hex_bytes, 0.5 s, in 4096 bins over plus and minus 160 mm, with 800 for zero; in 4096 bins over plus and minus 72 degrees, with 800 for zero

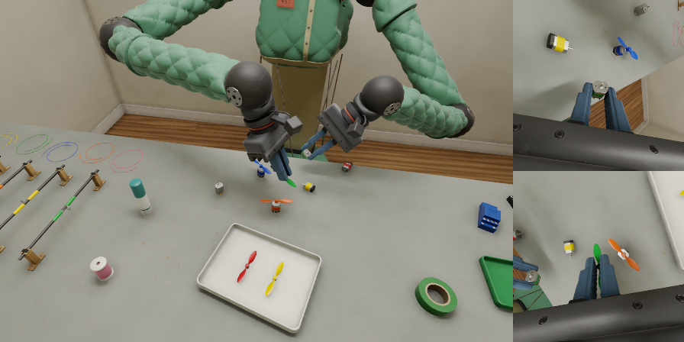R 62 435 459, 36 92 -15, -54 8 -84, 7. L 136 460 568, -68 73 -3, -63 -57 52, 19. Camera 524, 0 68 73, 100 0 0

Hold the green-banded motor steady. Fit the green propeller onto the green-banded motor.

6F55178639A8919567FF97B279C8738548B8B63DFF
